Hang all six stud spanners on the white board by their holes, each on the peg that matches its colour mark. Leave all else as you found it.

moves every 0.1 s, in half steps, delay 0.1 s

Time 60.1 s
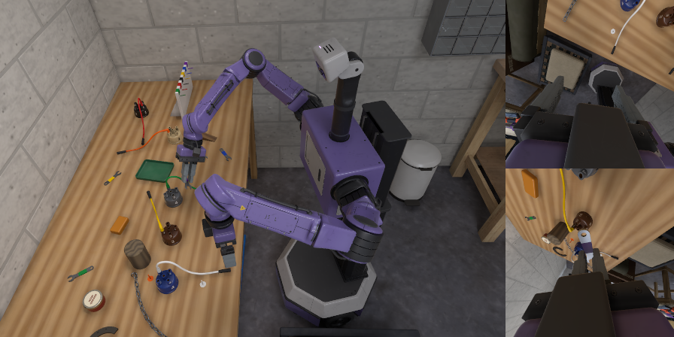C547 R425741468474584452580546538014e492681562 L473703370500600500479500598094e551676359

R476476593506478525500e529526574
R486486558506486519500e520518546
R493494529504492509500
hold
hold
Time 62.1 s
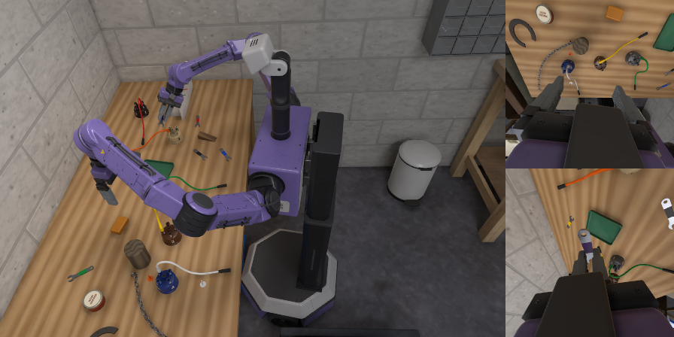C547 R389737551450582471582555514014e495685596 L384703427500600500525500597094e455676380

B551497438
B543497447
B534498458
R503498497 B524499470
L507496495 B514499485
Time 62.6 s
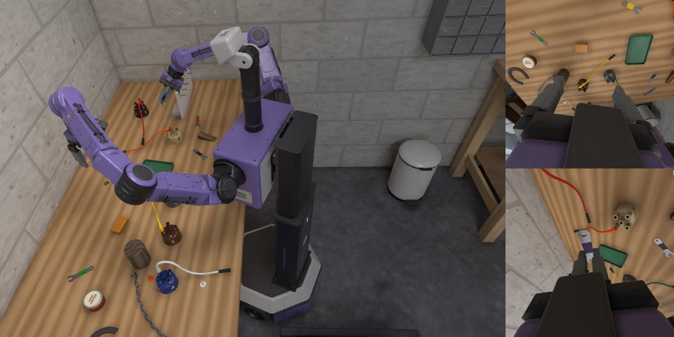C547 R385737585445582482583555497014e498685608 L356703464500600500543500590094e413676405

R501496493 L505496491
L504498490
hold
hold
R499500503500498500500
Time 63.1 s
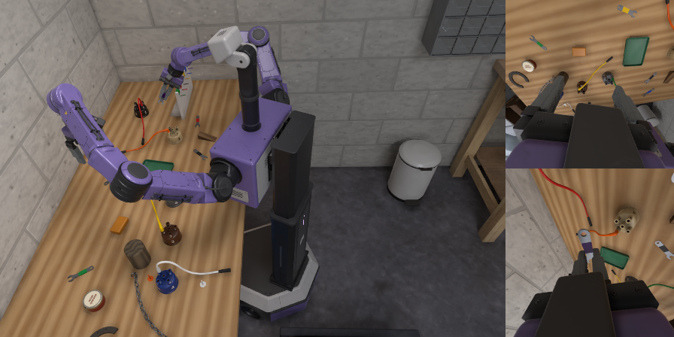C547 R384736586445582483583555496014e497685609 L354702465500600500545500590094e408676408

hold
hold
hold
hold
hold
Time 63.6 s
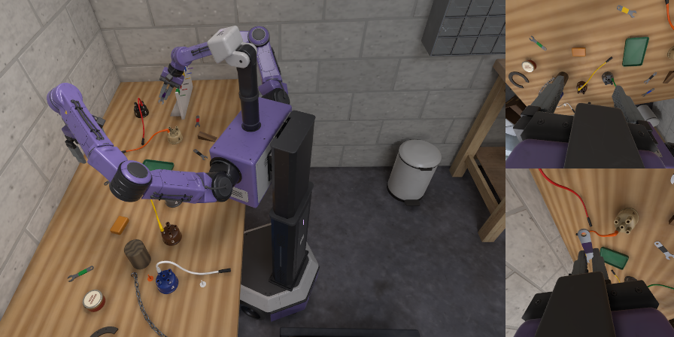C547 R384736586445582483583555497014e497685609 L354702466500600500545500589094e408676408

R511500530509490507500 B500500500
R523498560520478516500
R536498595526470521500
R546498618529470522500e575564538
R551498630531470522500e575568533
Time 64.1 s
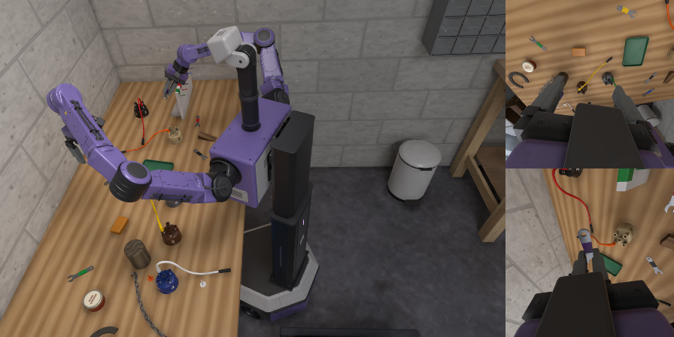C547 R388736597440578484577562513014e503689613 L354703466500600500545500589094e408677408

R550498633533470521500e572568526
R550498633535472520500e564562518
R550500633535472520500e556558513
R552498632535472520500e551554509
R553502634535472520500
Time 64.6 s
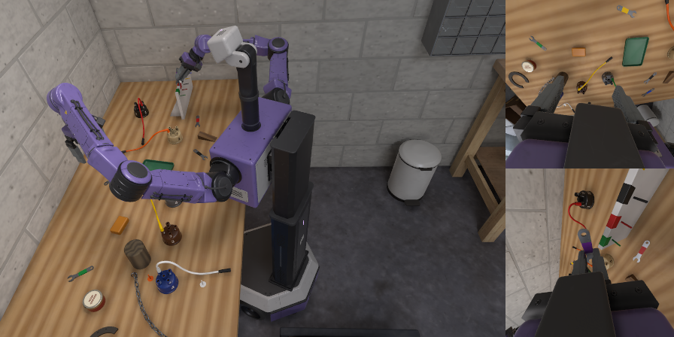C547 R400736628430571488559566547014e520705619 L354702466500600500545500589094e408676408

R553502634536474519500
R549502627536476517500
R535502587527484512500
R517500545
hold
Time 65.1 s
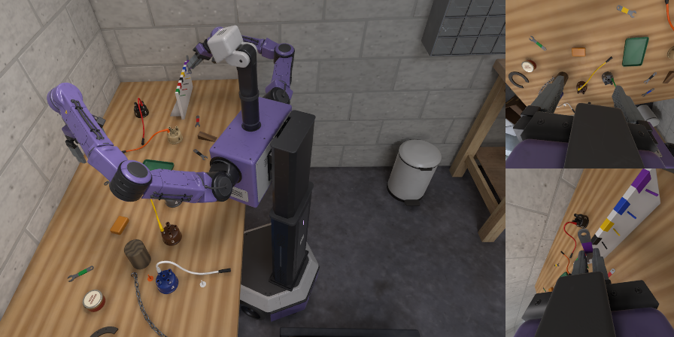C547 R409736651424564491543560568014e525711619 L354702466500600500545500589094e408676408

hold
hold
R500500500
R510502524506496504500
R526506565517488510500
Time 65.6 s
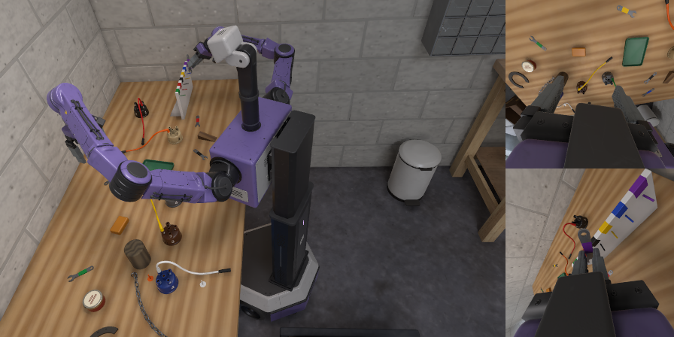C547 R409736652424564492542559569014e525711619 L354703466500600500545500589094e408676408

R541512602528482514500
R549520625536478517500
R549536627540478518500
R547552621542480517500
R537576597542480517500
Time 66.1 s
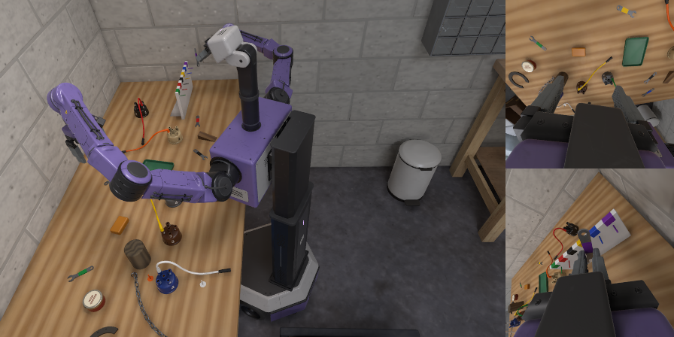C547 R418742675418556494524544586014e523713620 L354702466500600500545500589094e408676408

R524602566544482516500
R504622535544482516500
R485632515544484516500
R464614507544484516500
R445582504545486514500
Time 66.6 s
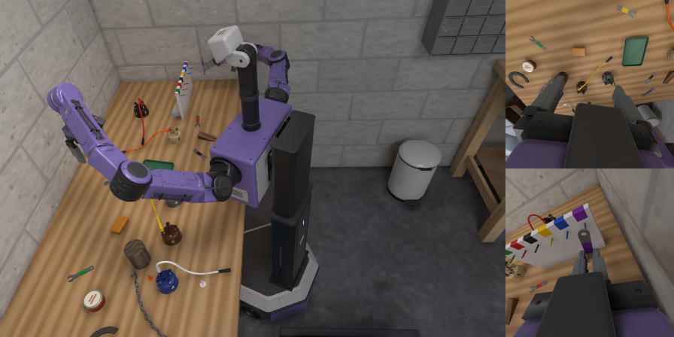C547 R419763684412548498509520598014e519719621 L354702466500600500545500589094e408676408

R442546501537488510500
R460520497523494508500
R481506497
hold
hold
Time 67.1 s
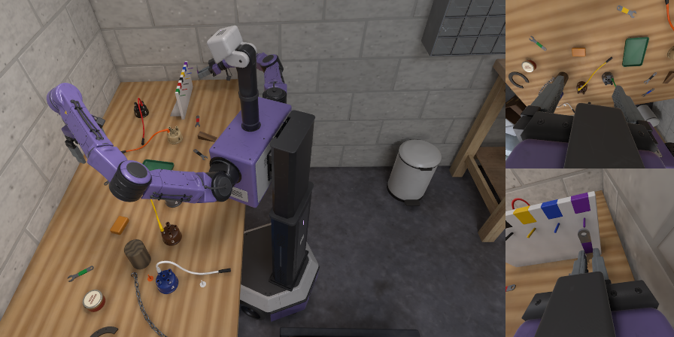C547 R411771685409542502502501600014e511725621 L354703466500600500545500589094e408676408

hold
R489502500501498497500
R478506500
R474506500
R477506501
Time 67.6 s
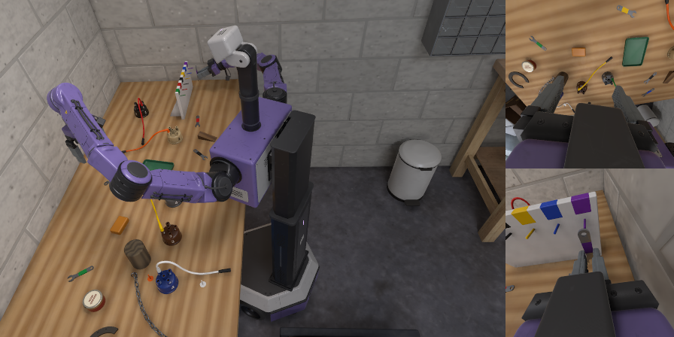C547 R408772685410543501501500600014e508725621 L354703466500600500545500589094e408676408

R479504502
R481504502
R478504500
R476504499
R474504500
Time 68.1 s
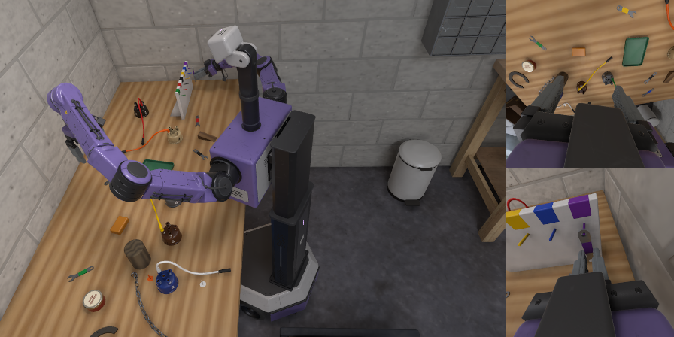C547 R404773685410543501501500600014e502726620 L354702466500600500545500589094e408676408

R477504501
R483504501
R490504502500500500522
hold
hold
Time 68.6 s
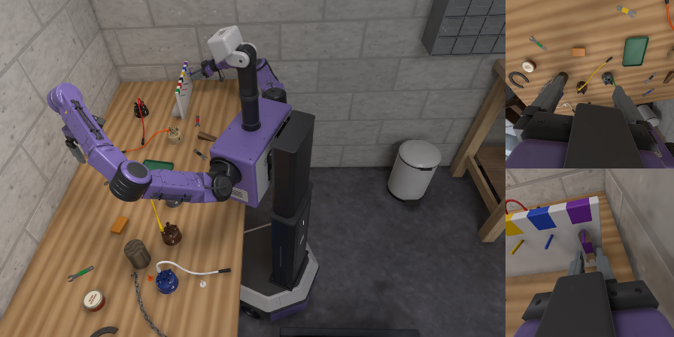C547 R400774685410543501501500600036e498728620 L354703466500600500545500589094e408676408

hold
hold
hold
R513500499
R530500498
R556496498
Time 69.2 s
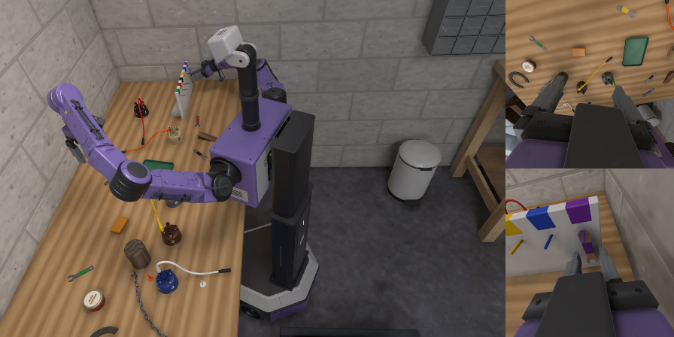C547 R400774685410543501501500600036e498728620 L354703466500600500545500589094e408676408

R577490491
R588490467489502489500e616472503
R586494437478502479500e622472496
R572498404470504469500
R556504381466504467500
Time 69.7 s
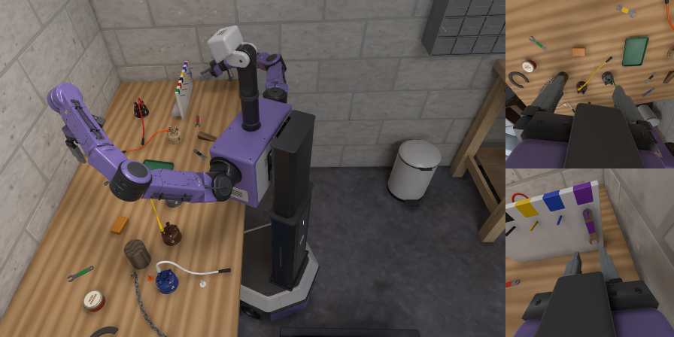C547 R417773679413549499503507600036e522722620 L354702466500600500545500589094e408676408

R541506367465506465500
R535510363467506464500
R534510364468508461500
R534510364468510461500
R534510364470512461500
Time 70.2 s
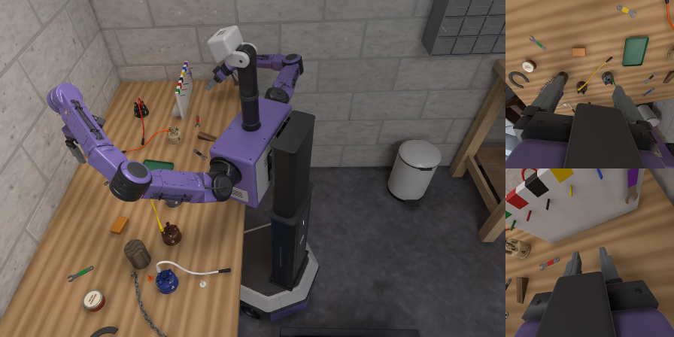C547 R425774654426566490511526596036e536723617 L354703466500600500545500589094e408676408

R534510364472512460500
R534508364474512459500
R534508364474514459500
R534508364476514458500
R533508362478516457500
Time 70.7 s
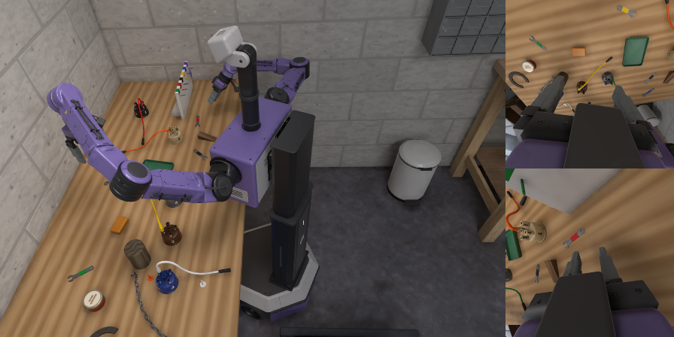C547 R433776623448583481532540586036e543725614 L354703466500600500545500589094e408676408

R533508362479516457500
R533508362479516457500
R534506364481516456500
R534506364483518455500
R534506366486518456500
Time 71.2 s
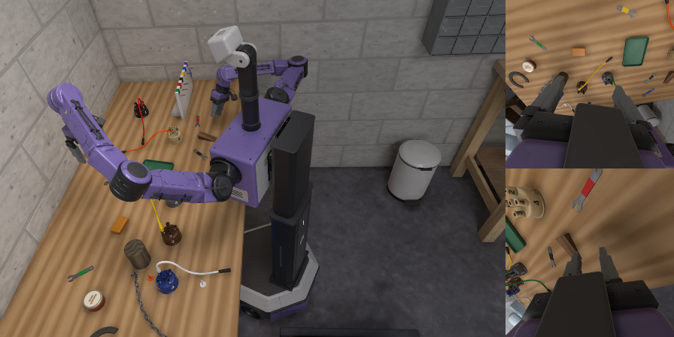C547 R440777594472592473554538575036e538723616 L354703466500600500545500589094e408676408

R534506364488518455500
R534506366489518455500
R534506366491520454500e405470521
R534508366492520456500e393466513
R533508369494520455500e381466507
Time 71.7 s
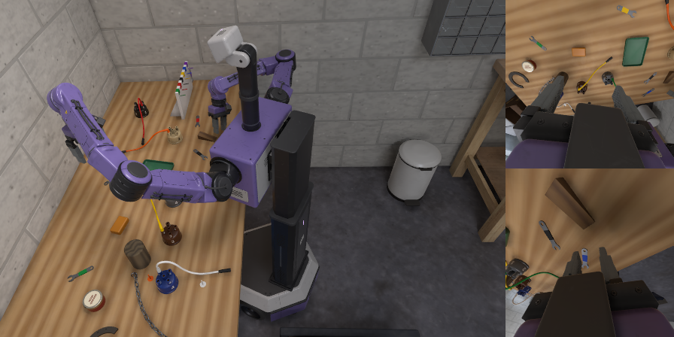C547 R447779566499595468574522564036e521716620 L354702466500600500545500589094e408676408

R530514387496518454500
R524518414496518456500
R516516450497512468500
R508508477
R504502494
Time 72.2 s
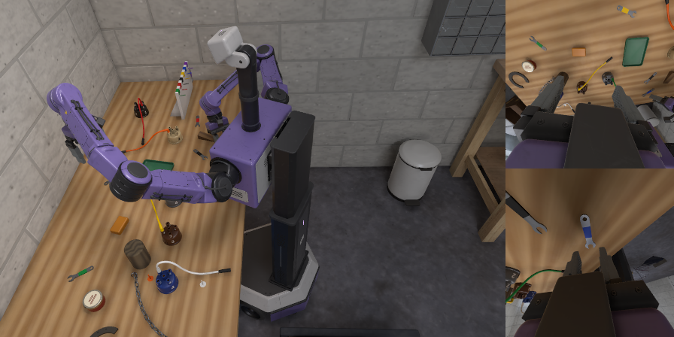C547 R453782546522591465584500554036e501711619 L354703466500600500545500589094e408677409

hold
hold
hold
R499524498
R501546497498502501500
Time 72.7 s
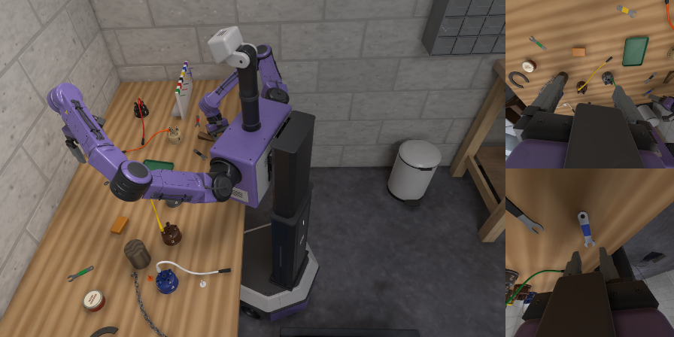C547 R453782546523591465584500553036e501711619 L354703466500600500545500589094e408677409

R502558499
R500552500e489526500
R500538500e494520502
R500526500e496514502
Re497508499
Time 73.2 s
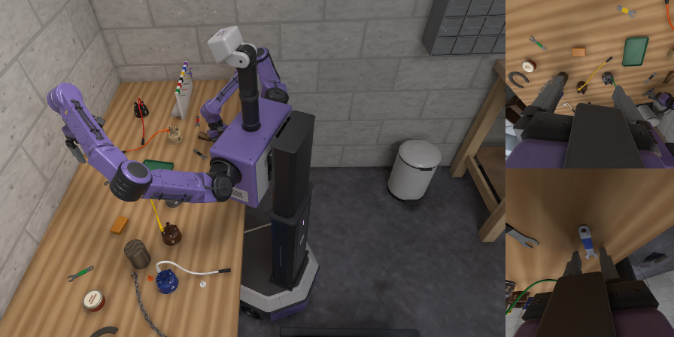C547 R453792546523590464585500553036e499716620 L354702466500600500545500589094e408676408

hold
R500502500
hold
R500502500500500500474
hold
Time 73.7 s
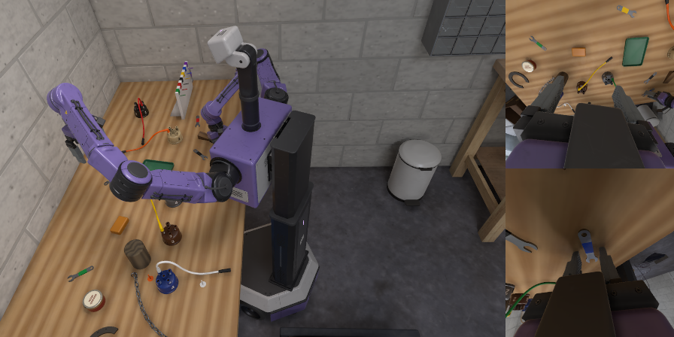C547 R453793546522590464585500553036e499716620 L354702466500600500545500589094e408677409

hold
hold
hold
R500502500501500502495
hold
hold
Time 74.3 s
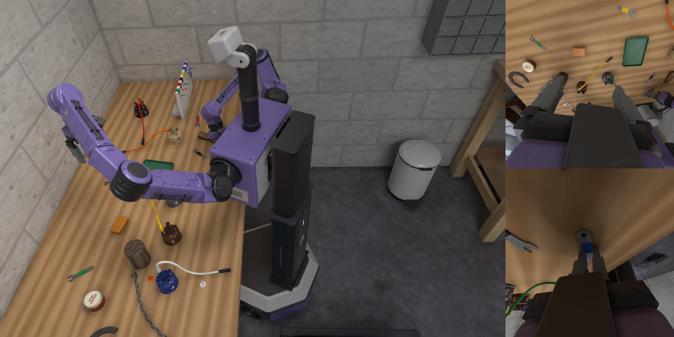C547 R453793546522591464585500553014e499716620 L354702466500600500545500589094e408677409

hold
R502490499
R502474499499498498500
R502446499
R499426507501498502500
R490428533502494514500
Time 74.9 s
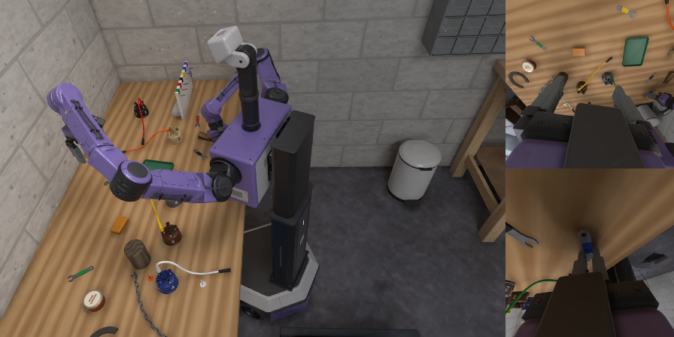C547 R453788546522591464585500553014e501713620 L354703466500600500545500589094e408677409

R480442565501488528500
R472466597501484539500
R468480614503482542500
R466490621507482543500
R465492623510482544500
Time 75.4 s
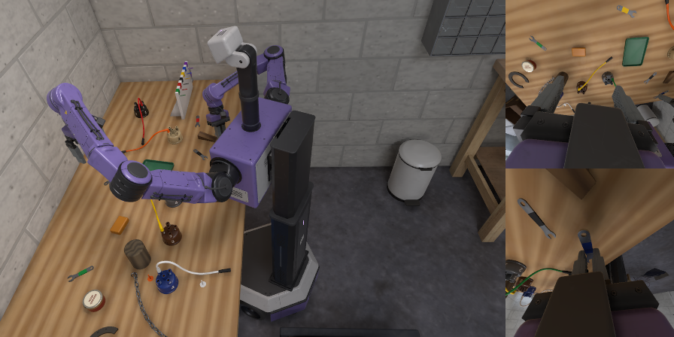C547 R449778559507594465579516560014e517714620 L354703466500600500545500589094e408677409

R464494624512482543500
R464494626512482545500
R464496626514482544500
R464496626516482543500
R464494626518482542500
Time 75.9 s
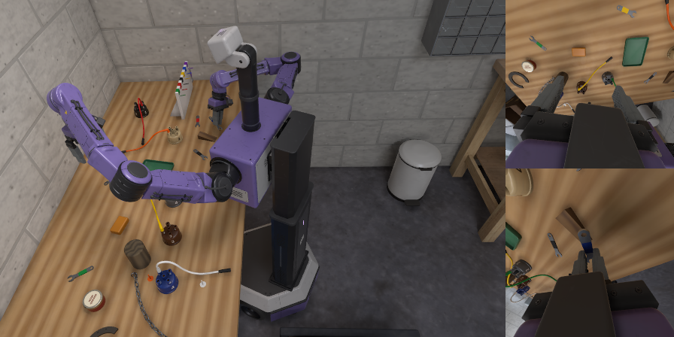C547 R441777588478593472559536572014e536722617 L354702466500600500545500589094e408677409

R466494625518484542500
R467494627520484542500
R467494627522484541500
R465494628523484540500
R464492626526486541500
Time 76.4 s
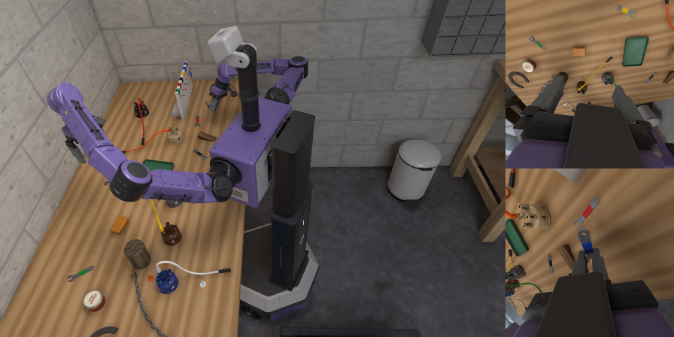C547 R433775614454586479537540583014e542725614 L354702466500600500545500589094e408677408

R464492626526488541500
R464490626528488540500
R465492628530488539500
R463492627529490538500
R463492627531492537500
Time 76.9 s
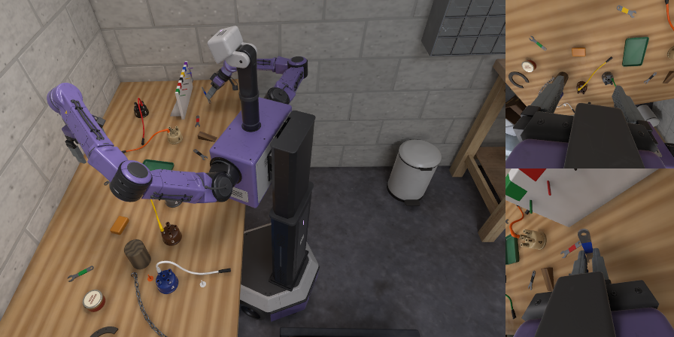C547 R425773641432573488517532593014e539724616 L354702466500600500545500589094e408677408

R461490627533492536500
R460492626535494537500
R453492620535496537500
R447496594536498535500e435506517 Le500498500
R443498565536498533500
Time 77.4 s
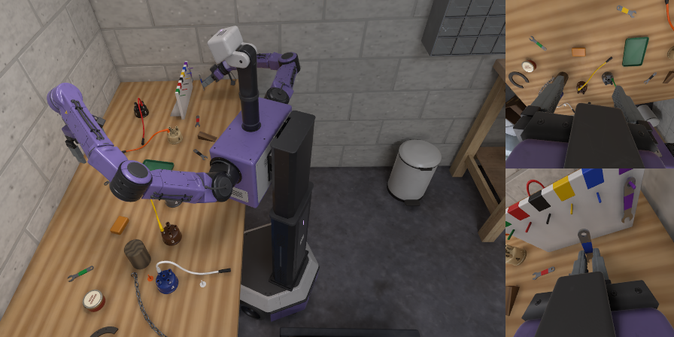C547 R417771666416554497505513599014e527721619 L354702466500600500545500589094e408677408

R458504533525500522500
hold
R493500503504502505500
hold
hold
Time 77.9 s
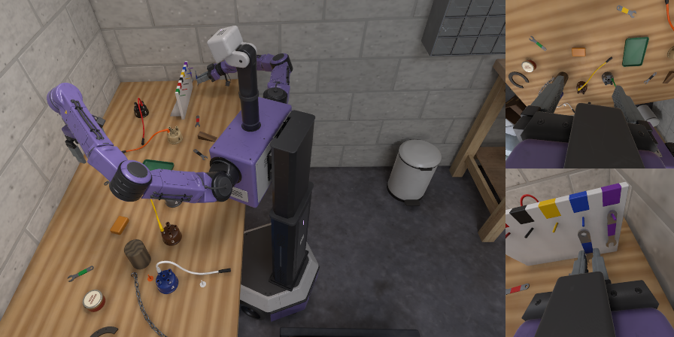C547 R410771672410543504504500600014e522723620 L354703466500600500545500589094e408676408

hold
R489504500500498500500
R480504500501496502500
R474504500
R477504501
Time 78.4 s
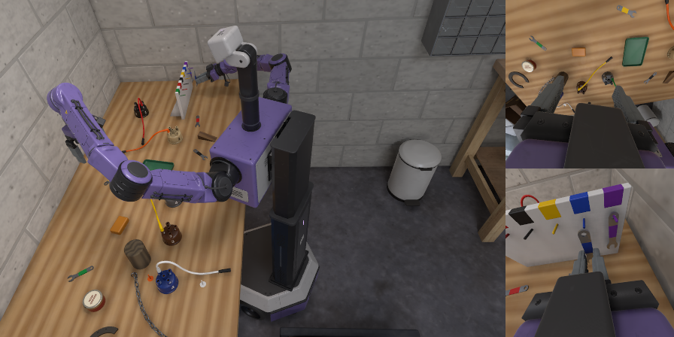C547 R407772672409542502503500600014e520724621 L354702466500600500545500589094e408676408

R481504502500498500500
R483504501
R478502500
R474504500
R475504502
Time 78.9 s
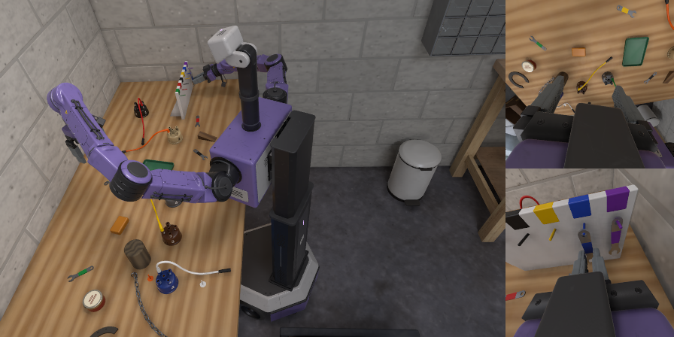C547 R404773673409542501501500600014e516724621 L354702466500600500545500589094e408676408

R477504501
R483504501
R489504500500500500522
hold
hold
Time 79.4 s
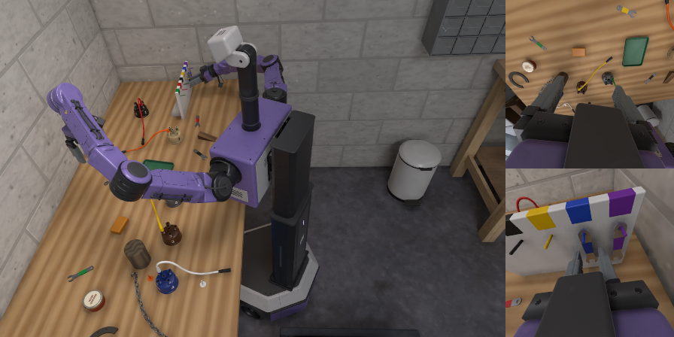C547 R399774673409542501502500600036e511725621 L354703466500600500545500589094e408676408

hold
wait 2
R514498498
R532496497502502499500
R558494497
R578490495498502496500
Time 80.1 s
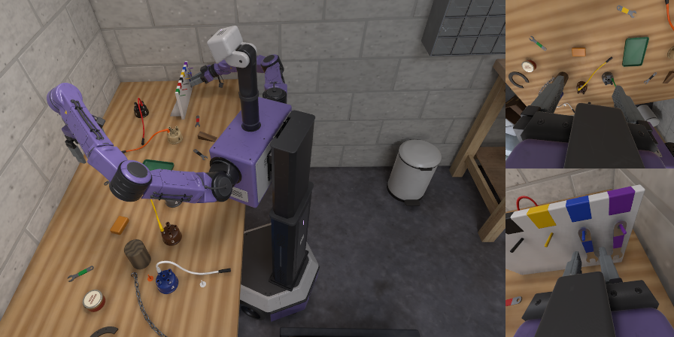C547 R402774673409542502502500600036e516724621 L354703466500600500545500589094e408676408

R601488481490500487500
R612488461478500474500
R604496428473502466500
R587502398470504461500
R569508375469504459500
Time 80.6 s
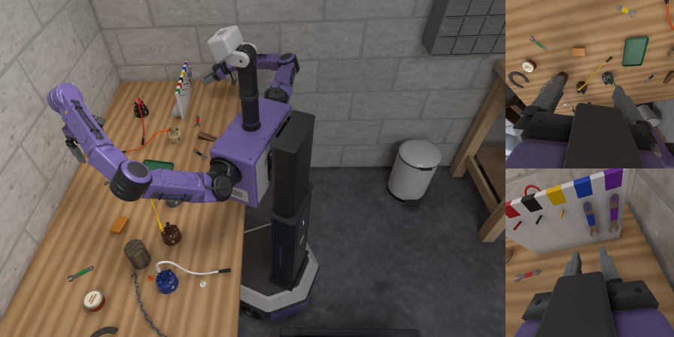C547 R423772665416554498504510599036e537723616 L354702466500600500545500589094e408676408

R559510367471506458500
R551512363473508457500
R546512363475510456500
R541512361475510456500
R534512360476510454500
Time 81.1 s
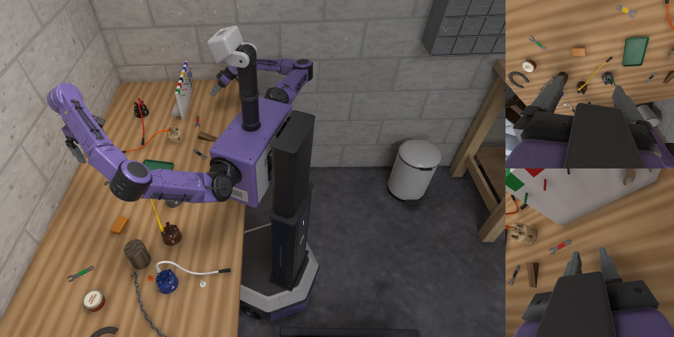C547 R435774637435576490516526595036e548727611 L354702466500600500545500589094e408676408

R524512357476510454500
R515512357479512455500
R506512356480512454500
R497510356482514453500
R487508358482514453500
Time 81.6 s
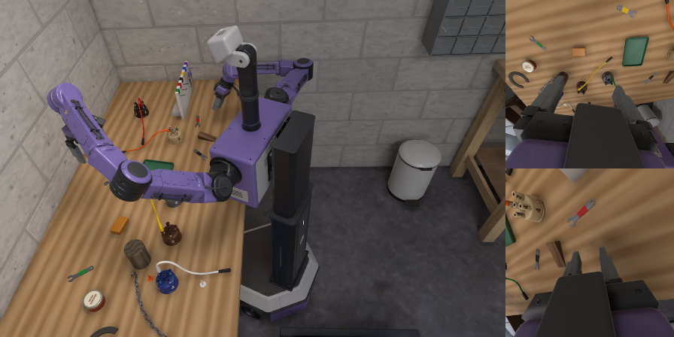C547 R439776607461590481534533588036e543724614 L354702466500600500545500589094e408676408

R477508360485514454500
R468508364487514453500e360466538
R461508367489516453500e340466527
R457506368490516452500e329466512
R453506370491516454500e323466493
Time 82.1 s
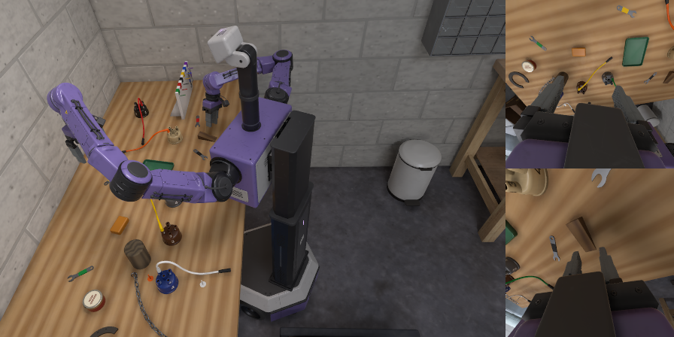C547 R433778578491596475554526580036e513716621 L354702466500600500545500589094e408676408

R452506371494516455500e321466472
R453508374496516454500e332472458
R461514393498516453500
R474520418499514457500
R486518452498510470500
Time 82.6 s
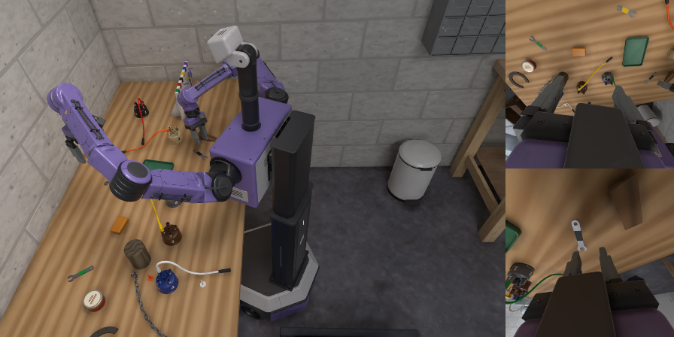C547 R424780552522593472568506573036e478711612 L354703466500600500545500589094e408676408

R493510479498506486500
hold
hold
hold
hold
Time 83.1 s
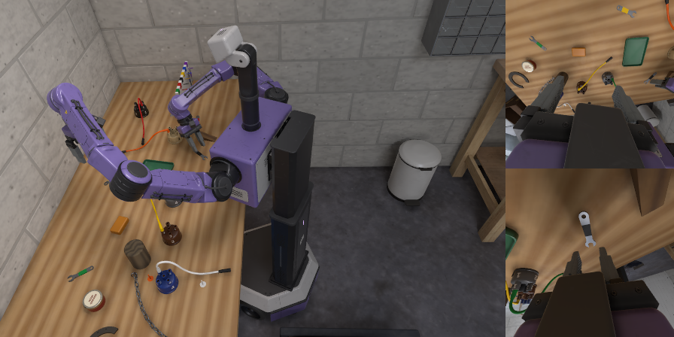C547 R423782548530591470571499570036e474711610 L354702466500600500545500589094e408676408

R503524501
R505548502
R505560502e500534504
R503552501
R500538500
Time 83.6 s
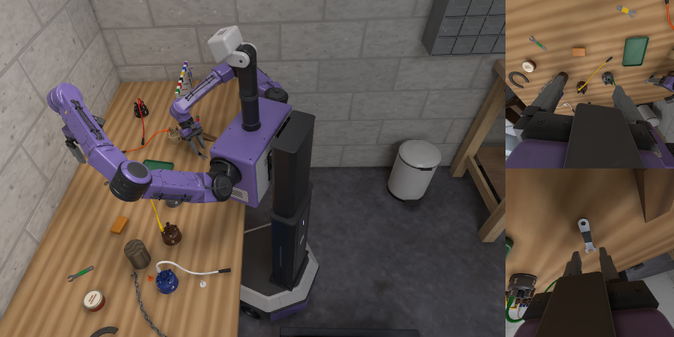C547 R424789548530591470571500570036e473715610 L354703466500600500545500589094e408676408

R500524500
R500514500
hold
hold
R500502500500500500474
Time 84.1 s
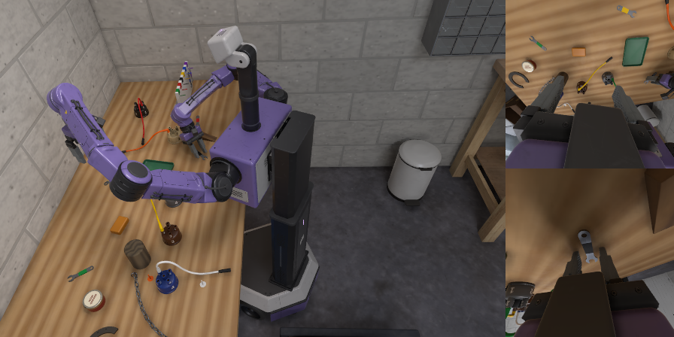C547 R424793548530591470571500570036e473717610 L354702466500600500545500589094e408676409

hold
R503502501500500500500
hold
hold
R500502500500500500495
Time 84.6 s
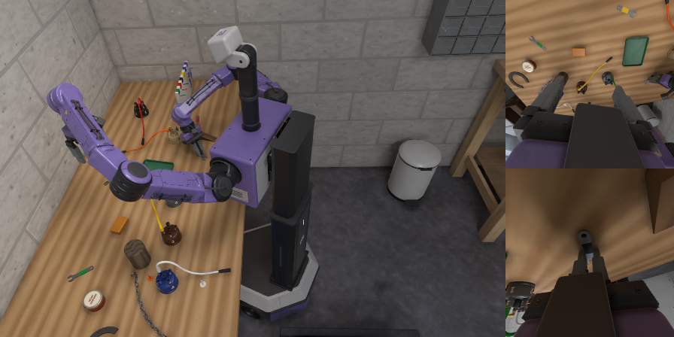C547 R424793548530591470571500570014e473717610 L354703466500600500545500589094e408676408

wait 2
R502490499
R502474499
R502446499
R501422502499498503500e515464505
R496402506500494515500e534462514
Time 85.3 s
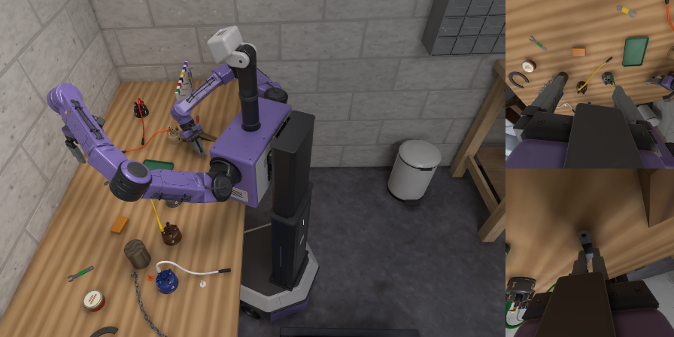C547 R424786548529591470571501570014e474713610 L354703466500600500545500589094e408676409

R494394516500490530500
R494408546502488540500
R495428576502486545500
R496454604504484546500
R495472617506484545500e614526534
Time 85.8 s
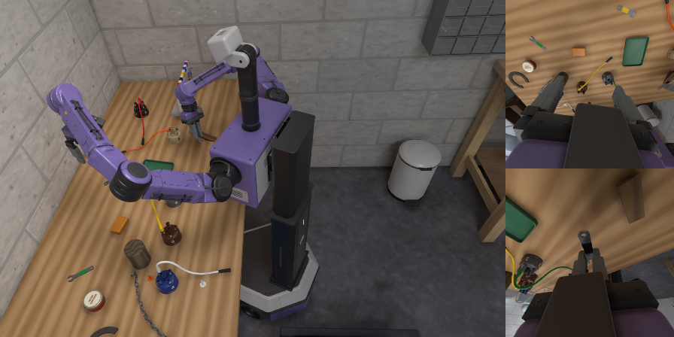C547 R422768559506596472562519576014e491708617 L354703466500600500545500589094e408676408

R495484622509484546500e613536526
R496490623511486545500e614536517
R496492623512486545500e611538510
R499492624514486544500
R497494625516486543500
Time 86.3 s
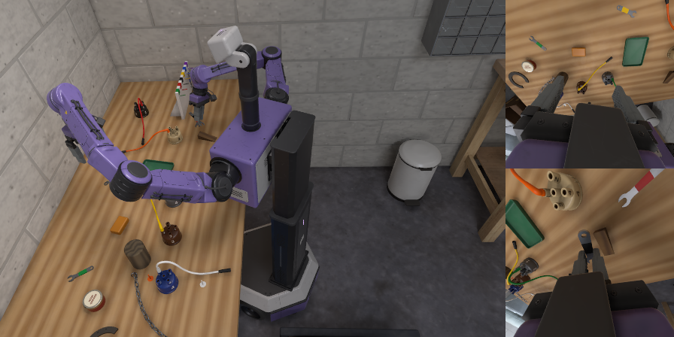C547 R421765585476594477544531584014e515716621 L354702466500600500545500589094e408676408

R497496625517486545500
R497498625519486544500
R499498624519488544500
R499496626521488543500
R499496626522490543500
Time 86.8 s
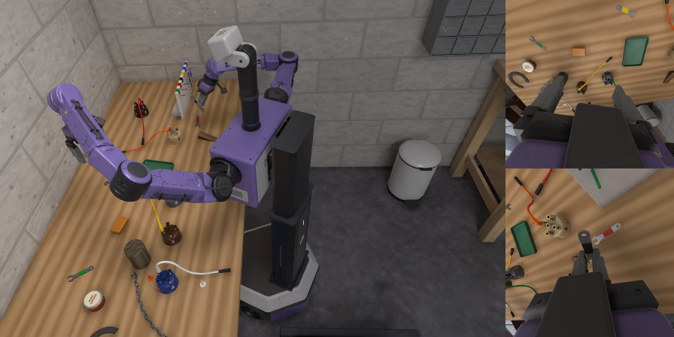C547 R420765611449584485525532591014e533721618 L354703466500600500545500589094e408676408

R499498626525490544500
R499500624525490544500
R499502624527492543500
R497508621526494541500
R482526597528494540500
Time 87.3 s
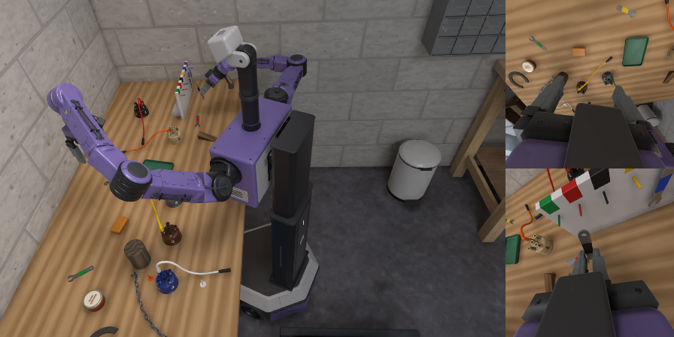C547 R420765638426567494510520597014e540723615 L354702466500600500545500589094e408676408

R466542569528496540500
R447542538531496541500
R437526520529498538500
R452512510522502526500
R473504503512502512500
